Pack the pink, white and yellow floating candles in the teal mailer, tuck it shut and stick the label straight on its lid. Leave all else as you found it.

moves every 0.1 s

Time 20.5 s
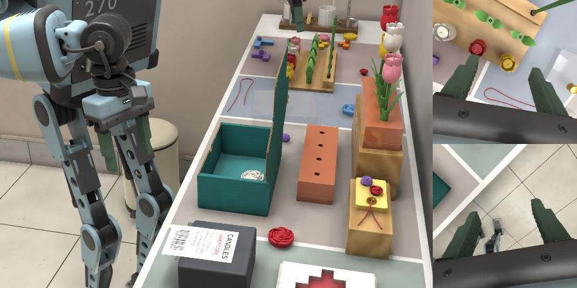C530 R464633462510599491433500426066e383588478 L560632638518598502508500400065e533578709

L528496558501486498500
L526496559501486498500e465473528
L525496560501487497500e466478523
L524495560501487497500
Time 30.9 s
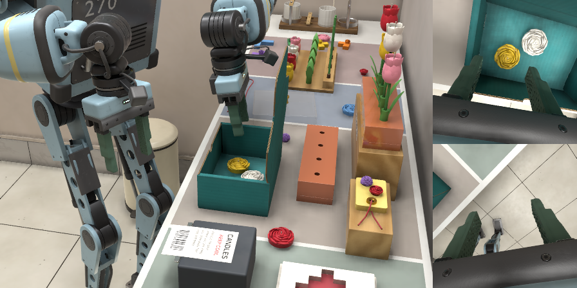C530 R464634462510599491433500426066e383588478 L517647521519598496482499402056e528597597

L521486552501494501503e535502542
L524497560501493501500e535507551
L524497561500493501500e532502554
L523499561501493501500e530492556
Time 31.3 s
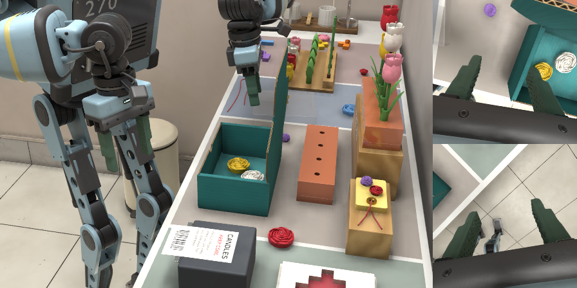C530 R464633462510599491433500426066e383588478 L527642545519598497491499400059e543598617

L523499561501493501500e525490558
L524498561501493501500e519495560
L524498561501493501503e514497562
L523499561501494501500e509496563
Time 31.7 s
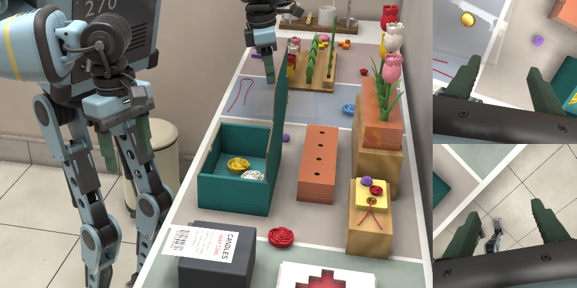C530 R464634462510599491433500426066e383588478 L536641571518598500502499400062e551595643

L523498560500494501500e504493565
L523498560500493501500e498491566
L524498560501493501500e493489565
L523498560501493501500e487487564
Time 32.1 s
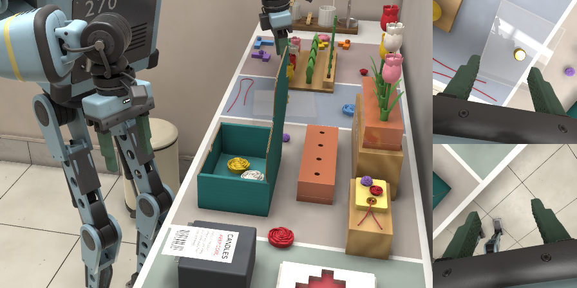C530 R464633462510599491433500426066e383588478 L546640597517599501511499401062e551591672

L522499560501493501503e482485562
L522498560500492500500
L521499560500490500500
L520499560501489501500
